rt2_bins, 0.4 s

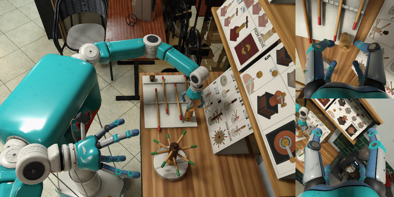R 422 -203 1489, 78 58 -24, 58 -81 -8, 126, tips 0 -73 123, 72 0 123, 0 72 123, -72 0 123. L 550 363 1004, 0 0 -100, 18 98 0, 67, tips 0 40 123, 40 0 123, 0 -41 123, -40 0 123. Base. Camera 543 -461 2054, -17 59 -79, 95 31 2

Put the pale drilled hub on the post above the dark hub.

0 128 128 128 128 128 128 0 128 128 128 128 128 128 128 128 128 128 128 128 128 128 123 128 128 135 132 128 124 128 123 128 128 128 132 129 132 128 129 128 128 128
